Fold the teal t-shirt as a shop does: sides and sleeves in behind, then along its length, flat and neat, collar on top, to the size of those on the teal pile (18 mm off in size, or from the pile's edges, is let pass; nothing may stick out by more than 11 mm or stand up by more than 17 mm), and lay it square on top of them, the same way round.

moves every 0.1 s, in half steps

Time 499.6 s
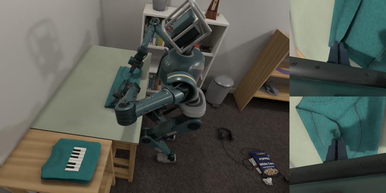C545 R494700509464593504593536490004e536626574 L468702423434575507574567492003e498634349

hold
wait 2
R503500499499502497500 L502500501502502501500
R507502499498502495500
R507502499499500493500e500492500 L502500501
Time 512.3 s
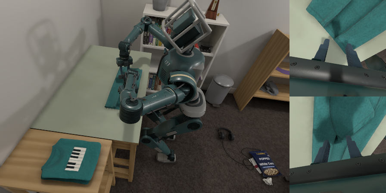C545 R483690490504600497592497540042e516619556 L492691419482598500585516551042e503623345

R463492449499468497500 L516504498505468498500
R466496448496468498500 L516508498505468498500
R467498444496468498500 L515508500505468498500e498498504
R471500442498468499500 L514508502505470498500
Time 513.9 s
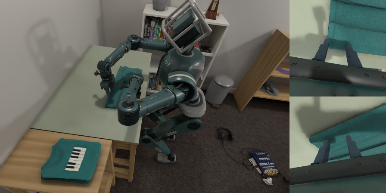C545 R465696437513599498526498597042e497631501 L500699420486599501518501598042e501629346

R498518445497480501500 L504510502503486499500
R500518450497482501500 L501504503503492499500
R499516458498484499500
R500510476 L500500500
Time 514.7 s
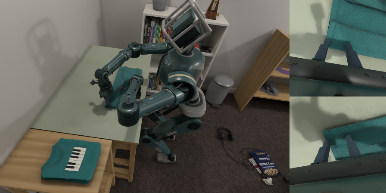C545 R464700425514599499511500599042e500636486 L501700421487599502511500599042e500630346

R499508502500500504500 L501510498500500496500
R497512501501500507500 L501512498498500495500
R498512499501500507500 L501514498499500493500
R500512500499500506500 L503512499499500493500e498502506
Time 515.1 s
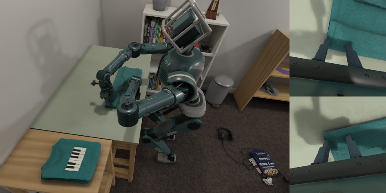C545 R464702425510600499511500599042e499636487 L501702420491600501511500599042e500631346

R500512500499500506500 L503510499e498500506
L500506500501500498500e500496500
L500502500
hold
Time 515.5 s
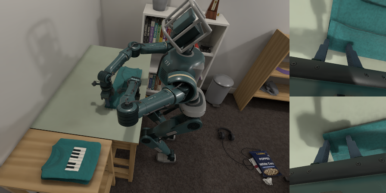C545 R464704425507600499511500599042e499636488 L501704420493600501511500599042e500631347

hold
R500502500 L500502500
R500504500 L500504500
R500506500 L500506500
R500506500
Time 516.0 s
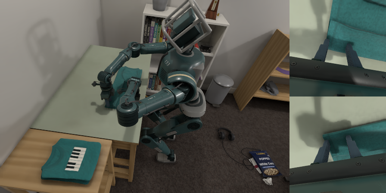C545 R464705425507600499511500599042e499637488 L501705420493600501511500599042e500631347

R500506500 L500504500
R501506498 L500506500
R501508498 L498506499
R500508500 L500506500
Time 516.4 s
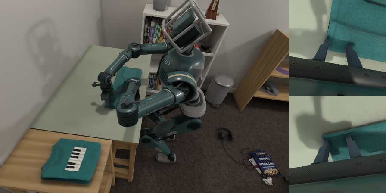C545 R464706425507600499511500599042e499637488 L501705420493600501511500599042e500632347

R500506500 L500506500
R500506500
L500504500498500499497
L500504500500500500496
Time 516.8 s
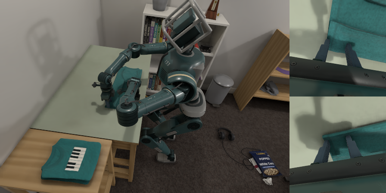C545 R464706425507600499511500599042e499638488 L501706420493600500511501599038e500632347

hold
L500504500500500500503
hold
hold
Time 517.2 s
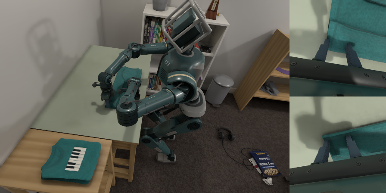C545 R464706425507600499511500599042e499638488 L501706420492600500511500599041e499632347

hold
R500504500500500500492 L501504498501500498492
R500506500
R499506502500500500492
L500506500500500500492
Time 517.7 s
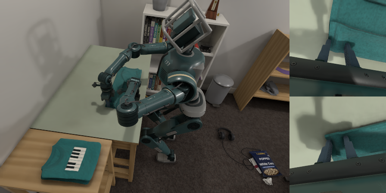C545 R464706425506600499511500599030e499638488 L501706420493600501511500599034e500632347

R500506500501500498492
L500504500500500500492
R500506500500500500492
L500506500500500500492
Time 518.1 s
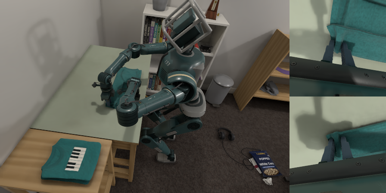C545 R464706425507600499511500599015e499638488 L501705420493600501511500599019e500632347

R500506500500500500494
R500506500 L501506498500500500495
R500506500500500500496
L499506497501500498497
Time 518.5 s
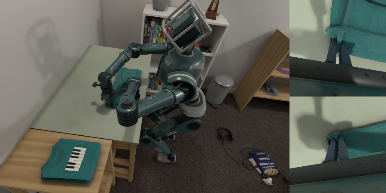C545 R464706425506600499511500599005e499638488 L501706421492600501511500599008e500632347

R500506500501500498497
L501504498498500499500
hold
R502506501500500500500 L501506498500500500497
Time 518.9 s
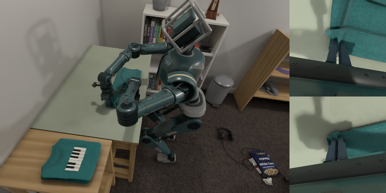C545 R464706425507600499511500599004e499638488 L501705420493600501511500599007e499632347

hold
R500506500
hold
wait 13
R500500500 L500500500498500499500
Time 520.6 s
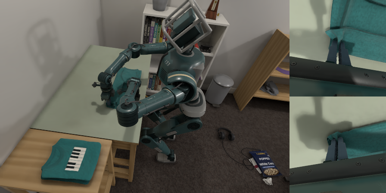C545 R464706425507600499511500599004e499638488 L501706420493600501511500599006e500632347

R501492503498500499500 L500492500
R501482503 L500482500498500499500
R500474504497500501500 L501476503496500500500
R500472504497500501500 L502472505
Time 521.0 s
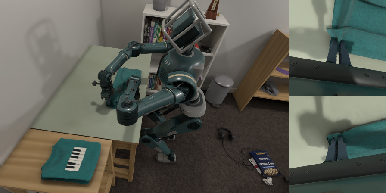C545 R464704425507600498511501599004e499636490 L501703420493600500511501599006e499630348

R499468506 L501470507
R501466507496500498500 L501468507498500499500
R500464509 L502464510496500500500
R499462513496500500500 L501464513496500500500
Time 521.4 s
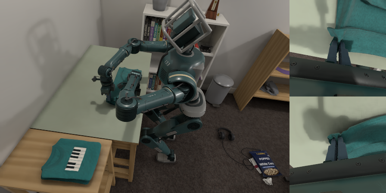C545 R464697427507600496511504599004e498632494 L502696422493600497511503599006e498626350

R501462513 L500464515496500500500
R502464516 L503466514
R501468513498500499500 L503468514
R502472512 L502472512498500499500
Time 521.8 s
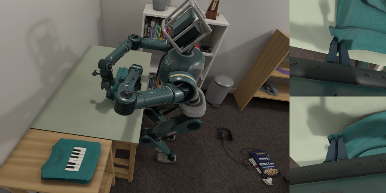C545 R464688430507600494511506599004e498628499 L502688425493600495511506599006e496622354

R500476511497500501500 L500478511
R499486506 L499488506
hold
hold
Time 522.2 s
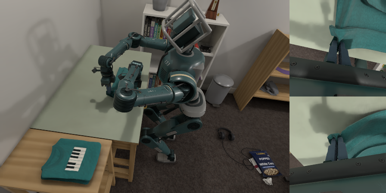C545 R464685431506600492511507599004e498626501 L502685427493600494511507599006e496620356

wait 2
R502498501 L502498501
R501488507498500499500 L501488507497500501500
R502476516 L502476516e494476524
R502466525497500501500 L502466525497502501500
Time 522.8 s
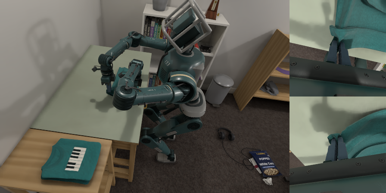C545 R465682433506599492511508599004e498625503 L502682428492599493511508599006e495618358

R503460528497500501500 L503460529497500501500
R502458531496500500500 L503458534496500500500
R502458536496500500500 L504460537496500500500
R504462541496500500500 L504464541
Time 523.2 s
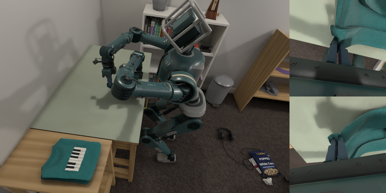C545 R465674440506599489511510599004e498620512 L503674435492599490511511599006e493612367

R505466544 L505466544497500501500
R503472543496500498500 L503472543496500500500
R503476543 L503476543496500500500
R503480538497498501500 L503480538497500501500
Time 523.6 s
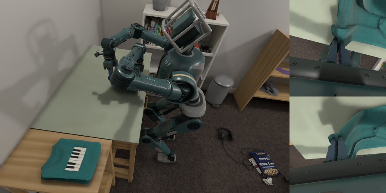C545 R466667449506599486512513598004e500618521 L504667444492599487511513598006e491607378

R503484529497498501500 L503484529
R502492516 L502492516
hold
hold
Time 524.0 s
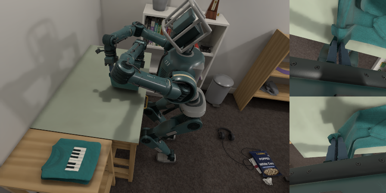C545 R467665453506599485511514598004e501617526 L504665448491599487511514598006e491605383

hold
B499499500
B499495500
B500489500
R499500502 B501483500
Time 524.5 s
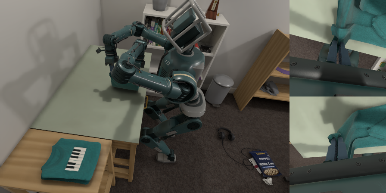C545 R467665454506599486511514598004e502617528 L505665449491599487511514598006e492605385

L499500502498500499500 B500478500
B500474500
B500470500
B500467500
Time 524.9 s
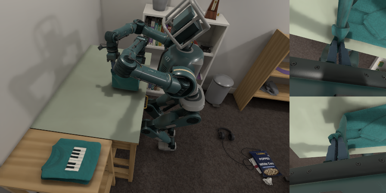C545 R468665466506599485511514598004e503617538 L506665461491599487511514598006e493605396

B500464500
B500463500
B500464500
B500465500
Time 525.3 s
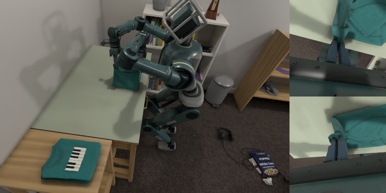C545 R470665481506599485511514598004e505617554 L507665477491599486511514598006e494605411

B500467500
B500470500
B500474500
B500478500
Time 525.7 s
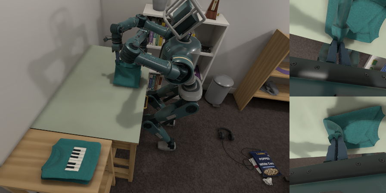C545 R471665494506599485511514598004e506617567 L509665490491599486511514598006e496605424

B500483500
B500489499
hold
hold
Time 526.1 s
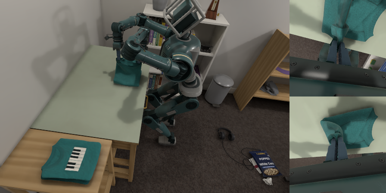C545 R472665500506599485511514598004e507617572 L510665495491599486511515598006e496605429

hold
hold
hold
hold
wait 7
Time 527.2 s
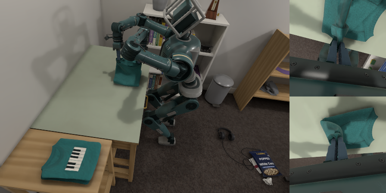C545 R472665499506599485511514598004e507617572 L510665495491599487511514598006e496605429

R499500493 L499500493
R498502484 L498502484
R499502478 L499502478
R498502475 L498502475
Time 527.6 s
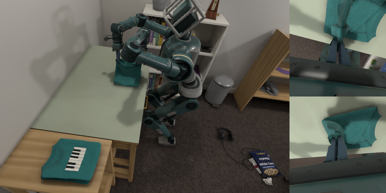C545 R471665496506599485511514598004e506617569 L509665491491599487511514598006e497606426

R497502472 L497502472
R496502470 L496502470
R497502472 L497502472
R498502475 L498502475
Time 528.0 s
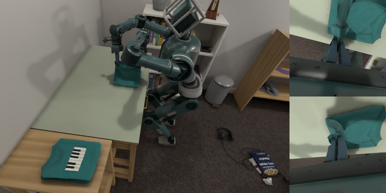C545 R471666490506599485511514598004e505618563 L508666485491599487511514598006e498607420

R497502477 L499502478
R497500481 L498500480
R498500490 L498500488
hold
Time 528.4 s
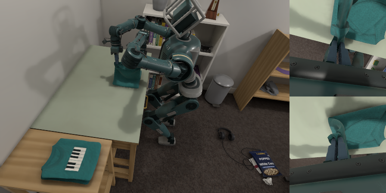C545 R470666487506599485511514598004e504618560 L508666482491599487511514598006e499608415

hold
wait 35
R501506507 L499506508
R502512516497500501500 L500512515
R501518522 L501516522498500499500
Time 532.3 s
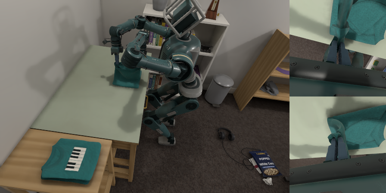C545 R470667488505599485511514598004e505619562 L508667483491599487511514598006e498608417

R500520524497502501500 L501518527
R501522527 L501522529497500501500
R503524529496500498500 L501526529497500501500
R504526532 L502528531497500501500
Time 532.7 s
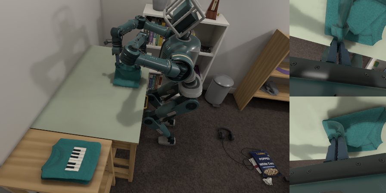C545 R471672494505598483512516598004e505621569 L508672490491598485511516598006e495610425

R503530534496500500500 L503532534497500501500
R502534536 L504534537497500501500
R502538536497500501500 L504536537496500500500
R503540534497500501500 L503538534
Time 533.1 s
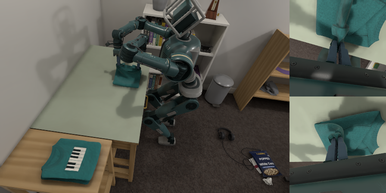C545 R471679501505598481512519598004e506626577 L509679497491598482511519598006e493613436

R503538534496500500500 L504538532497500501500e495514546
R504538532 L502538531497500501500e496514544
R501536529496500500500 L501536529e498516540
R501534527 L502536525498500499500
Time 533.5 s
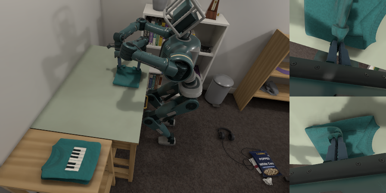C545 R472687508504597478511521597004e509631584 L510687504491598480511521597006e492616445

R502532525497500501500 L500534524496500500500
R502530520497500501500 L501530522
R499528517 L501526518
R500524515498500499500 L503524514
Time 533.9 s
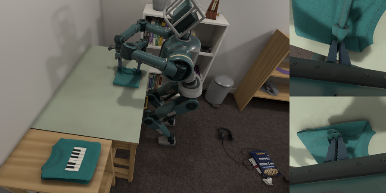C545 R472694513504597476511523597004e511634589 L510694508491597478511523597006e492620452

R501520513e506504511 L502520512497500501500
R501510507497500501500 L500510509
R501502503
hold
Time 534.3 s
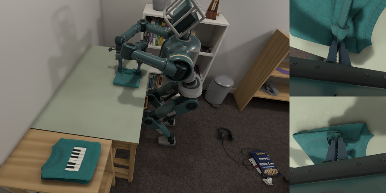C545 R473697515504597475511524596004e512635591 L510696510490597477511524596006e492622455

hold
R500502500 L500502500
R500504500 L500506500
R499504502501498498500 L502508501
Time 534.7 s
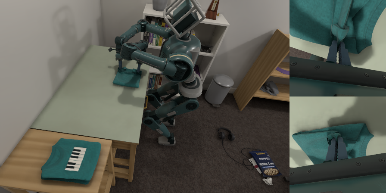C545 R473697515504597475511524596004e512635591 L510697510490597477511524597006e492622455

R499504502 L502506501
R500502500500500500500
hold
R500500500
L500500500498502499500
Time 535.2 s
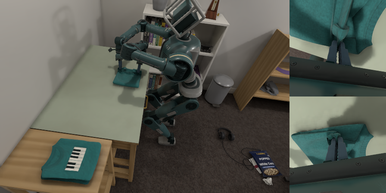C545 R473698515504597475511524596004e512636591 L510698510490597477511524597006e492622455

hold
L500500500500500500500
R500500500500500500532 L500500500500500500529
hold
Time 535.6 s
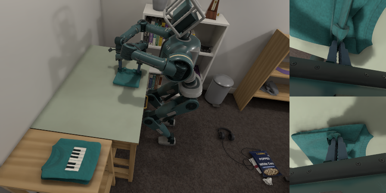C545 R473698515504597475511524596004e512636591 L510698510490597477511524596010e492622455

hold
hold
hold
hold
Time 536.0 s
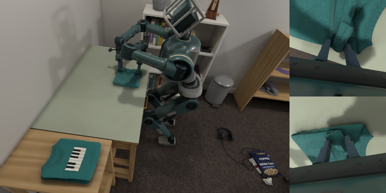C545 R473698515504597475511524596036e512636591 L510698510490597477511525596035e492623455

hold
R500498504502500501500 L502498505503500499500
R501494507504500500500 L503494508504500500500
R502490510504500500500 L502490510506498501500
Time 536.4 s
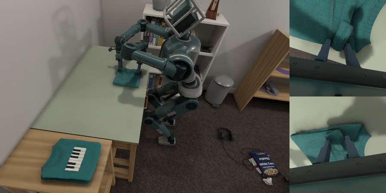C545 R473697516504597477511523597036e512635591 L511697511491597478512523597035e492622455

R502488512507500499500 L502488510509498500500
R502484512512500498500 L502484510512500498500
R501480507516500498500 L500478509514500497500
R502476505518500499500 L500476504518500499500
